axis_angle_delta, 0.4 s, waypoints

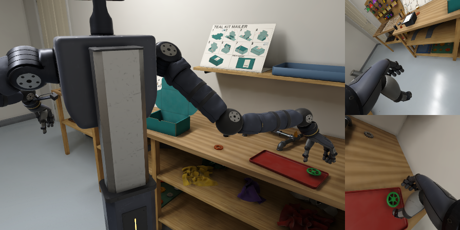R -233 -776 861, 1 0 -100, -38 -92 0, 72, tips 15 3 124, 21 90 125, 4 90 125, -13 90 122, -28 92 108. L 435 216 953, 0 0 -100, -94 35 0, 61, tips 15 -9 125, 21 -85 125, 4 -85 125, -13 -86 122, -27 -88 109. Base. Camera -782 169 1381, 84 -42 -33, -45 -89 -1

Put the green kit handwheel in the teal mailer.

right position: 0.1 -0.1 -5.4; rotation: 0.38 0.92 0.02 0.5; gripper: 7.2; thumb: 0.0 0.0 0.0; index: 0.0 0.0 0.0; middle: 0.0 0.0 0.0; ring: 0.0 0.0 0.0
left position: 0.0 0.0 0.0; gripper: 6.1; thumb: 0.0 0.1 0.0; index: 0.0 0.0 0.0; middle: 0.0 0.0 0.0; ring: 0.0 0.0 0.0; little: 0.0 0.1 0.0
base: 0.0 0.0 0.0
